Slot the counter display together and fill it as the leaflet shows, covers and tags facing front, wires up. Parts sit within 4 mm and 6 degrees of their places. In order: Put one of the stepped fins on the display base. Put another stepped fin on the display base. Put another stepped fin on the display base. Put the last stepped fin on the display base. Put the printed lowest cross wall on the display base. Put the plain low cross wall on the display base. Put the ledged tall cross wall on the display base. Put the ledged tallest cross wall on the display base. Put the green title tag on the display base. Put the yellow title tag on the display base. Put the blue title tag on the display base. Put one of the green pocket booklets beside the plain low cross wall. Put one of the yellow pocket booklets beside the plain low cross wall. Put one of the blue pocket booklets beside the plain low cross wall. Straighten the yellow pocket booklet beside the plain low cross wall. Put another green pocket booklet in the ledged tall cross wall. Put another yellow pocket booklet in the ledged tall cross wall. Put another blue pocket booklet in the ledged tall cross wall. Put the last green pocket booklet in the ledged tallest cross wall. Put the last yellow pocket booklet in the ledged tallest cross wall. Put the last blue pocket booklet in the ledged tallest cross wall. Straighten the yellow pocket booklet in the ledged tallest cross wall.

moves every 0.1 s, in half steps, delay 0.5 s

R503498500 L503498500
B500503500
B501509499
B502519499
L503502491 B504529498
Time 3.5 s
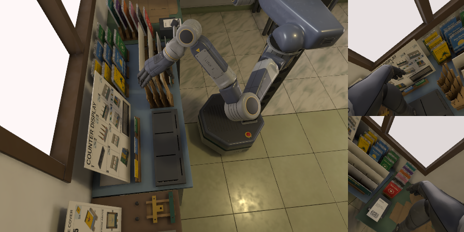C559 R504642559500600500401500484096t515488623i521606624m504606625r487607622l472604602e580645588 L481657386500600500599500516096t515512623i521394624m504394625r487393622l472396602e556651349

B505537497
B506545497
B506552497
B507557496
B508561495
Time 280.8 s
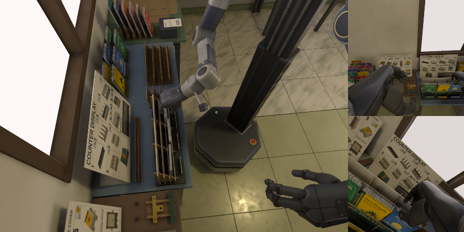C559 R490687363480598499403480486010t516529624i515564625m507543574r490540566l479539560e531661448 L557614280471583548591509540056t515489624i524418625m506417625r490460566l478461560e640619310

hold
hold
hold
hold
R499512504
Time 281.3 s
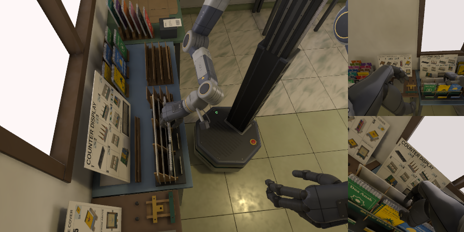C559 R492688350484599499402484490010t516529624i515564625m507543574r490540566l479539560e520654432 L558613280471583548591509540056t515489624i524418625m506417625r490460566l478461560e640619310

R499526504499500499500
R499532504
R499530504
R499530504
R500526503
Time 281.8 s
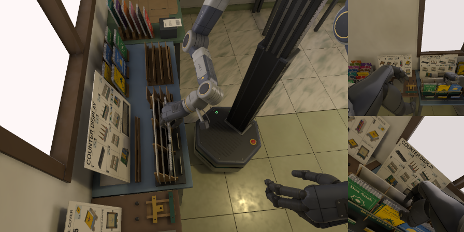C559 R492688350484599498402484490010t516529624i515564625m507543574r490540566l479539560e520654432 L557614280471583548591509540056t515489624i524418625m506417625r490460566l478461560e640619310

R500516503
hold
hold
hold
Rt499503501i500497501
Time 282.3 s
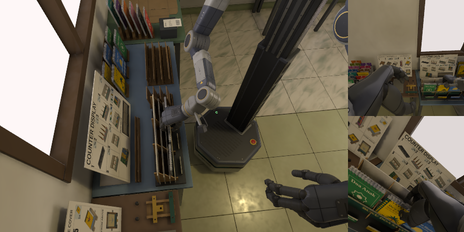C559 R492697350484599498402484490010t516529624i515564625m507543574r490540566l479539560e522656433 L557613280471583548591509540056t515489624i524418625m506417625r490460566l478461560e640619310

hold
Rt500504500i501495500
Rt500506500i501493500
Ri501494500
Rt500505500i501494500
Rt500502499i500497499
Rt501508497i501491496m500500499r500500499l500500499
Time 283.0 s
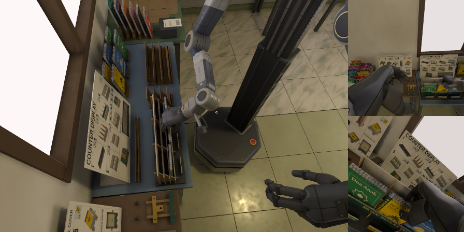C559 R492698350484599498402484490007t515531625i515563626m507543574r490540566l479539560e522656433 L557614280471583548591509540056t515489624i524418625m506417625r490460566l478461560e640619310

Rt501514495i502485494m500500497r500500497l500500497
Rt502518493i503482493
Ri503483493m500500497r500500497l501500497
Rm500500497r500500497l501501498
Rt502517494m500500497l501501498
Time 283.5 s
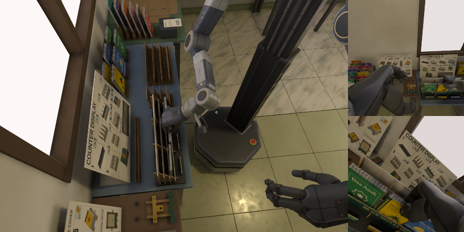C559 R492698350484599498402484490000t515535625i516557626m507543574r490540566l479539560e522656433 L557613280471583548591509540056t515489624i524418625m506417625r490460566l478461560e640619310

Rm500500497r500500497l500500498
hold
Rm500500498l501499501
Rr500501499
hold
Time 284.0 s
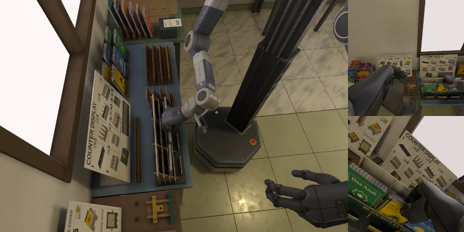C559 R492698350484599498402484490000t515536624i516555625m507543569r490540561l479540555e522656433 L557614280471583548591509540056t515489624i524418625m506417625r490460566l478461560e640619310

Rl501499501
hold
Rl501499501
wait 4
R500494503
R500490503
R497492503500502497500
R494496503500504494500
R493498502500506497500
R493498502500506497500
hold
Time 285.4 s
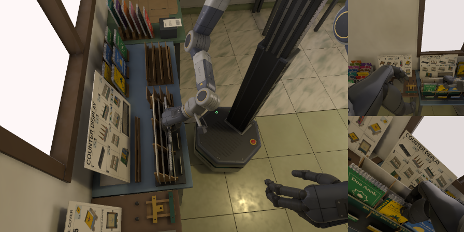C559 R492698350484599498402484490000t515536624i516555625m507543566r490541559l480538556e522656433 L557614280471583548591509540056t515489624i524418625m506417625r490460566l478461560e640619310

hold
hold
R502498504
R502500504
R502502504
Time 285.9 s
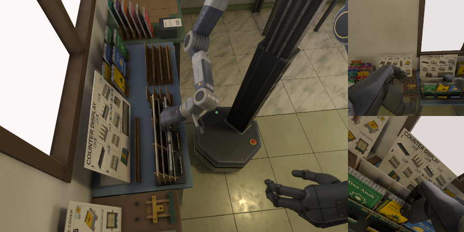C559 R490697350487599499401487494000t515536624i516555625m507543566r490541559l480538556e521655432 L557614280471583548591509540056t515489624i524418625m506417625r490460566l478461560e640619310

hold
R501502501
R501502501
R500500503
hold
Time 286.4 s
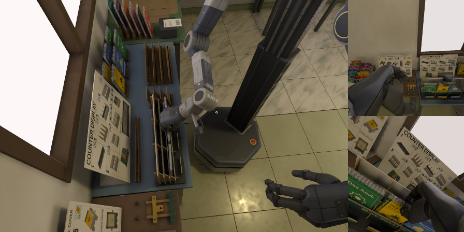C559 R491697350488599499401488494000t515536624i516555625m507543566r490541559l480538556e522655432 L557613280471583548591509540056t515489624i524418625m506417625r490460566l478461560e640619310

hold
hold
R500500503t501509497i502492497l500499501
Rt499500500i500499500l500500501
Rt500498500i500501500l500501500
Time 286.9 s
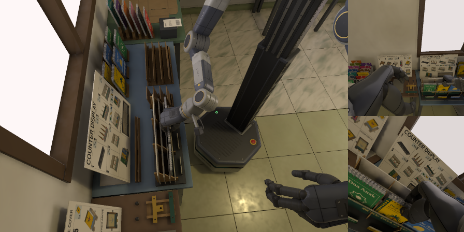C559 R491698350488599499401488494000t515536624i516555625m507543566r490541559l480538556e522655432 L557614280471583548591509540056t515489624i524418625m506417625r490460566l478461560e640619310

Rt500497500i499502500l500501499
Rt500497500i499503500
Rt500494500i499508500m500500502r500500502l500500501
Rt500496500m500499503
Rm500498504l500501503
Rm500499504r500500502l500500502
hold
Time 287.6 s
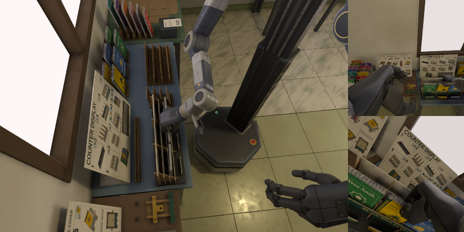C559 R491698350488599499401488494002t515533624i516557626m507543566r490541559l479538556e522655432 L557614280471583548591509540056t515489624i524418625m506417625r490460566l478461560e640619310

R500484503r500500502l500500501
R500458503m499501502r500500502
R497432509e483490495
R491416519r500500502e479490499
R477424542m500501501e486500520
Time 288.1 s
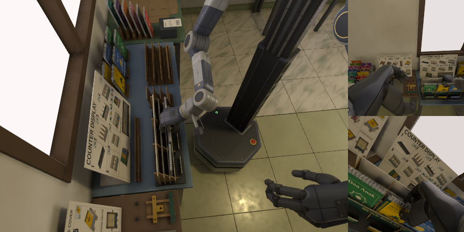C559 R491698350488599499401488494009t514529624i515564626m507542570r490541561l479539558e522655432 L557614280471583548591509540056t515489624i524418625m506417625r490460566l478461560e640619310

R459456572500500497500m500501501r500500502
R448482592501498496500r500499501
R446492597
R446498597500500497500
R446500597500500497500
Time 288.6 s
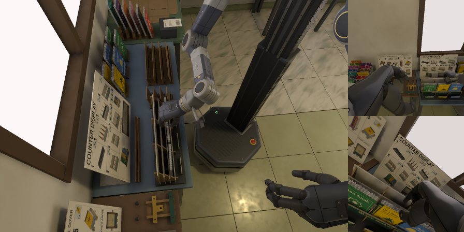C559 R490685352488599499401487494010t514529624i515565626m506543573r490541564l478539559e519654432 L557614280471583548591509540056t515489624i524418625m506417625r490460566l478461560e640619310

R446498597500500497500
R444498596501500499500
R444500596503500497500
R446500597501500496500
R446498597
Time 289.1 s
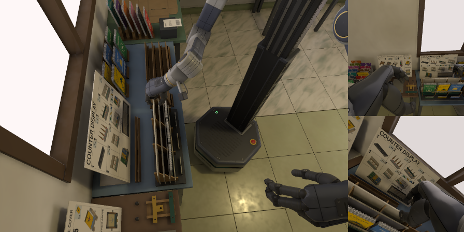C559 R477679374491600499401491493011t514529624i515565626m506543574r490540566l478539559e527660448 L557613280471583548591509540056t515489624i524418625m506417625r490460566l478461560e640619310

R446498597500498497500e506500511
R446498597e493498513
R444498596501500499500
R445498595500500497500
R447498596500500497500
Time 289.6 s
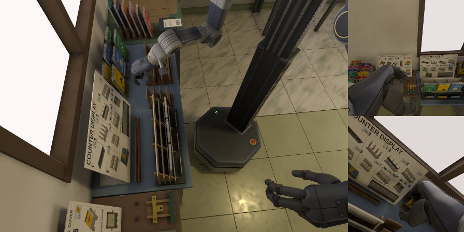C559 R461679400494600499400494493011t514529624i515565626m506543574r490540566l478539559e540662455 L557613280471583548591509540056t515489624i524418625m506417625r490460566l478461560e640619310

R446498597500500497500
R446498597500500497500
R447498596500500497500
R445498595501498499500e454480539
R445498595501498499500
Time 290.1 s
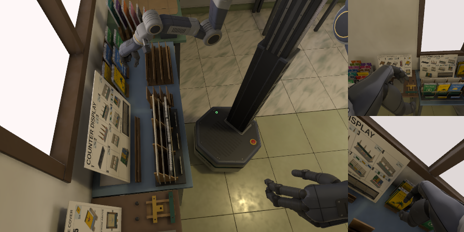C559 R446678426497600499400497492011t514529624i515565626m506543574r490540566l478539559e538662458 L557613280471583548591509540056t515489624i524418625m506417625r490460566l478461560e640619310

R447498596500500497500
R447498596500500497500
R447498596501500499500
R447498596501500499500
R445498595500500497500
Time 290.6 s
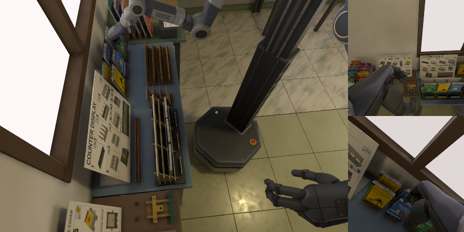C559 R431678452500600500400500491011t514529624i515565626m506543574r490540566l478539559e527658466 L557613280471583548591509540056t515489624i524418625m506417625r490460566l478461560e640619310

R447502590500500497500
R448512580501500499500
R456524560
R468536530
R483532509501500501500
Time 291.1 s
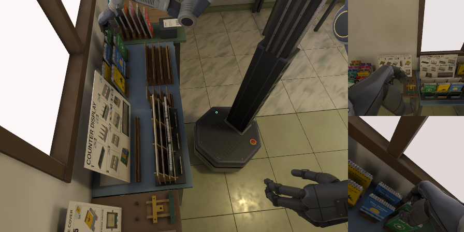C559 R416678478503600500401503490011t514529624i515565626m506543574r490540566l478539559e513649476 L557613280471583548591509540056t515489624i524418625m506417625r490460566l478461560e640619310

R494514500
R501502499
hold
hold
hold
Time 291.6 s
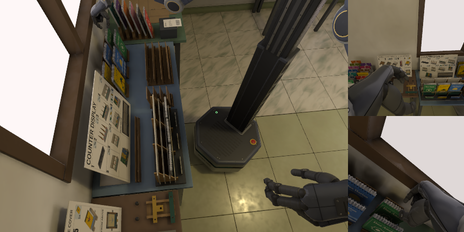C559 R403683497505600500401505490011t514529624i515565626m506543574r490540566l478539559e500636482 L557613280471583548591509540056t515489624i524418625m506417625r490460566l478461560e640619310

hold
R503498497
hold
hold
hold
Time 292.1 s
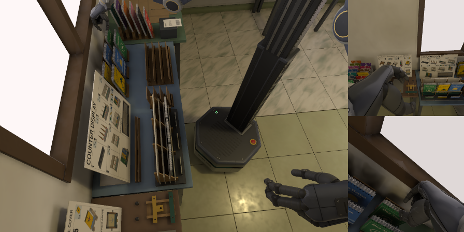C559 R402685497505600500401505490011t514529624i515565626m506543574r490540566l478539559e499635482 L557613280471583548591509540056t515489624i524418625m506417625r490460566l478461560e640619310

R506510503
R510522504500500497500
R510528504
R509526503500500500500
R510526501e509506503
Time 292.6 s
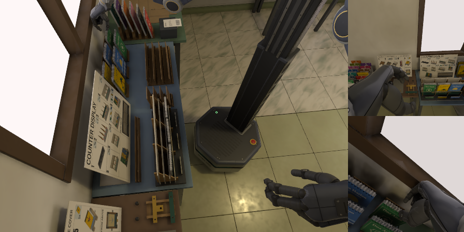C559 R402685496505600501401505490011t514529624i515565626m506543574r490540566l478539559e499636482 L557613280471583548591509540056t515489624i524418625m506417625r490460566l478461560e640619310

R510522501
R507512501
R503504500
hold
hold
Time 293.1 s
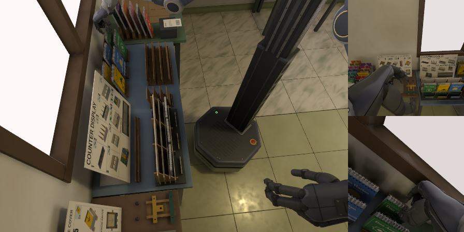C559 R403692497506600500401506490011t514529624i515565626m506543574r490540566l478539559e500636481 L557613280471583548591509540056t515489624i524418625m506417625r490460566l478461560e640619310

hold
hold
hold
R503496500
hold
hold
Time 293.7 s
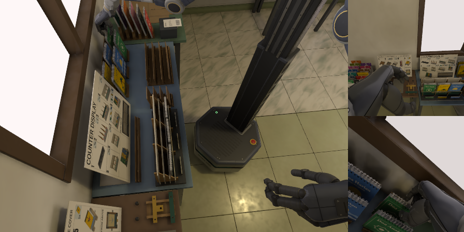C559 R404695497506600500401506490011t514529624i515565626m506543574r490540566l478539559e501637482 L557613280471583548591509540056t515489624i524418625m506417625r490460566l478461560e640619310

hold
Rt500505500i500494500
hold
Ri501493500
Rt501504500i501493500
Rt501504500i501493500
Rt500504500i501493499
Rt500503499i501494498
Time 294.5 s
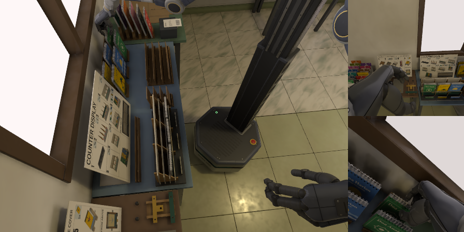C559 R404694497506600500401506490007t515531624i515562626m506543574r490540566l478539559e501637482 L557613280471583548591509540056t515489624i524418625m506417625r490460566l478461560e640619310

Rt501508497i502490496m500500498r500500499l501501499
Rt501513495i502487494m500500497r500500497l501501497
Rt501514495i502487495m500500497
Ri502487495m500500497r500500497l501500497
Rm500500497r500500497
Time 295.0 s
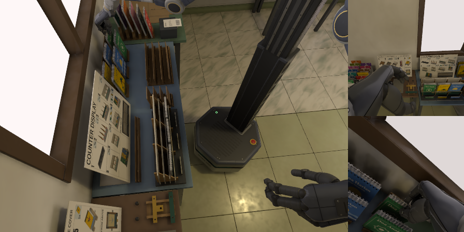C559 R404694497506600500401506490000t515534625i516555627m506544574r490540566l478539559e501637482 L557613280471583548591509540056t515489624i524418625m506417625r490460566l478461560e640619310

Ri502486495m500500497l500500498
Rm500500497r500500497l500500498
hold
R500482500m500500497r499501497l500501498
R497456500500500503500
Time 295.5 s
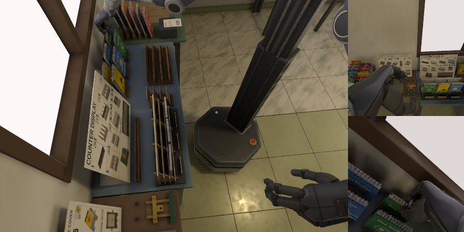C559 R404694497506600500401506490000t515536624i516555626m506544570r491540562l479540556e501637482 L557613280471583548591509540056t515489624i524418625m506417625r490460566l478461560e640619310

R499426501499500507500m500500497l500501498
R509404503497500511500
R514392503499500516500m500501498r500501499l500501499
R514390503499500516500
R516390498498500517500
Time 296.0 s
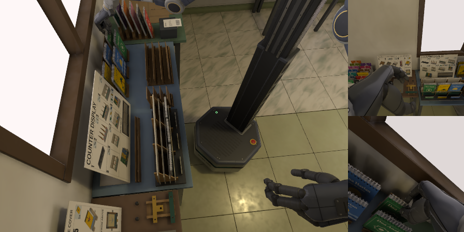C559 R404692497506600500401506490000t515535624i516554626m506544566r490540558l479540553e501637482 L557613280471583548591509540056t515489624i524418625m506417625r490460566l478461560e640619310

R517392491498500517500t502513496r500502499e510500513
R526414467499500513500
R538448437499498507500
R546478411
R547492401
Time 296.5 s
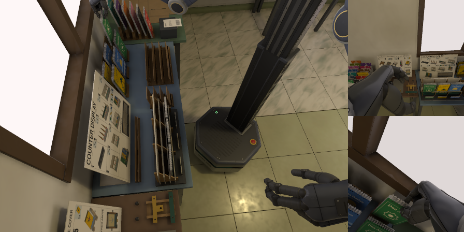C559 R405665497493600500401493490000t515535624i516554626m506545563r490541556l478542551e505639484 L557613280471583548591509540056t515489624i524418625m506417625r490460566l478461560e640619310

R549498400
R547502401
R547502401
R549500403e522522471
R547500404e519518474
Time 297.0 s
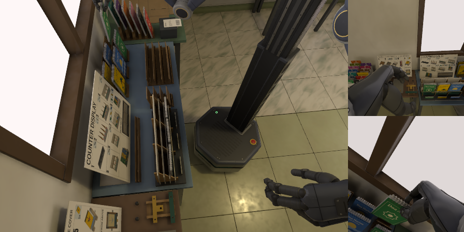C559 R414649482484599499402484490000t515535624i516554626m506545563r490543556l478542551e510645482 L557613280471583548591509540056t515489624i524418625m506417625r490460566l478461560e640619310

R546500403e515516470
R547500401e512512470
R549500403e506510473
R547500404500500500500e502508474
R547500404
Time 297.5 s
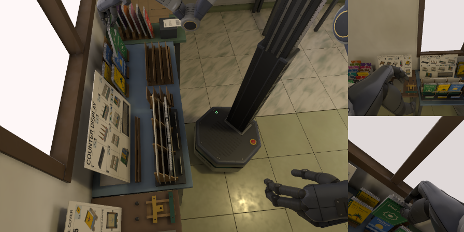C559 R427650454484599499402484490000t515535624i516554626m506545563r490543556l478542551e517653472 L557613280471583548591509540056t515489624i524418625m506417625r490460566l478461560e640619310

R546498403
R546500403
R547500404
R547500404
R547500404e468486467
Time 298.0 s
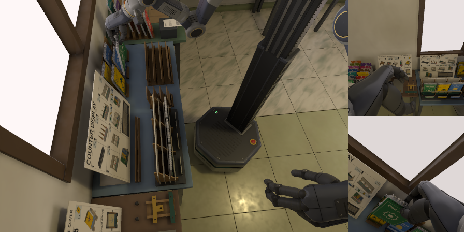C559 R439650427484599499402484490000t515535624i516554626m506545563r490543556l478542551e521656464 L557614280471583548591509540056t515489624i524418625m506417625r490460566l478461560e640619310

R547500404e464482463
R546500406e465480453
R546500403e468478444
R546498403e472476437
R547498404e476474433
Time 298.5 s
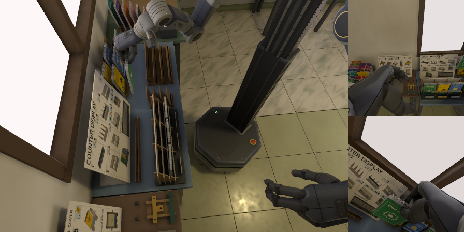C559 R452650400484599499402484490000t515535624i516554626m506545563r490543556l478542551e517656455 L557613280471583548591509540056t515489624i524418625m506417625r490460566l478461560e640619310

R546498406e482472430
R546500406e488470425
R546500406e496468424
R546498406e503464422
R546498406e510462421
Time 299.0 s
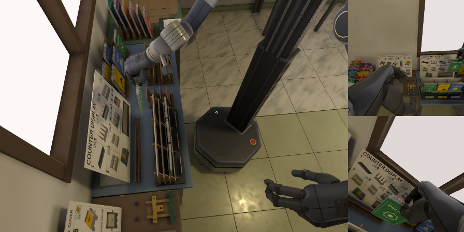C559 R465651373484599499402484490000t515535624i516554626m506545563r490543556l478542551e509650442 L557614280471583548591509540056t515489624i524418625m506417625r490460566l478461560e640619310

R547500404e515460420
R546502406e524458423
R545504410e531456427
R534518430497500497500
R518542461498502496500
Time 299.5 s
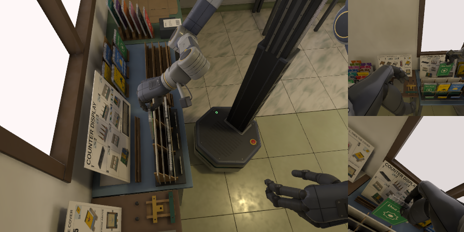C559 R477651346484599499402484490000t515535624i516554626m506545563r490543556l478542551e506642421 L557613280471583548591509540056t515489624i524418625m506417625r490460566l478461560e640619310

R504556484500502494500
R497554497500502494500
R497538503
R500516503499500499500
hold
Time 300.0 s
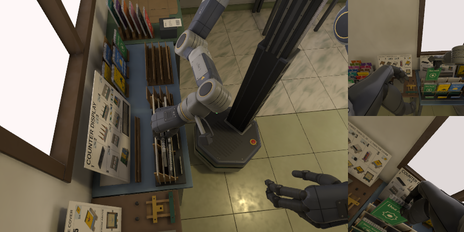C559 R488655322485599499402485490000t515535624i516554626m506545563r490543556l478542551e513631401 L558614279471583548591509540056t515489624i524418625m506417625r490460566l478461560e640619310

hold
hold
hold
hold
R497498509
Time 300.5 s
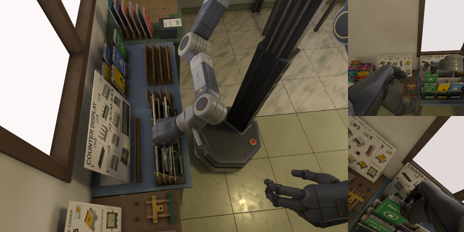C559 R488665320489599499401489492000t515535624i516554626m506545563r490543556l478542551e516633401 L557614280471583548591509540056t515489624i524418625m506417625r490460566l478461560e640619310

hold
hold
R500498503
hold
Ri502487495l501499502
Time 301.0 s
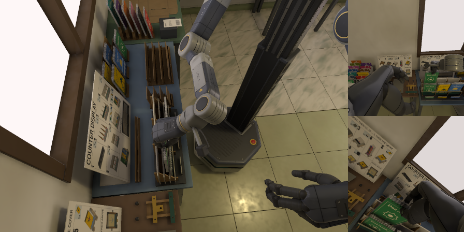C559 R488665320489599499401489492000t515535624i516554626m506545563r490543556l478542551e516633401 L557614280471583548591509540056t515489624i524418625m506417625r490460566l478461560e640619310

hold
hold
Rl501499502
hold
hold
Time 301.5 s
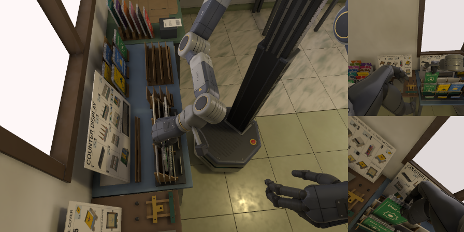C559 R488665321489599499401489492000t515535624i516554626m506545563r490543556l478542551e516633401 L557614280471583548591509540056t515489624i524418625m506417625r490460566l478461560e640619310

Rl501499501
hold
hold
hold
R501504501500502500500
